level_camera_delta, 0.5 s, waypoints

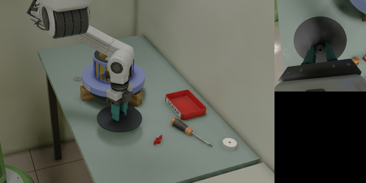R -37 922 1269, 1 100 0, 63 0 78, 33. Base. Camera 998, 2 54 84, 100 -3 0

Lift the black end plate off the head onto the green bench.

R501556495500500500490 B500500500
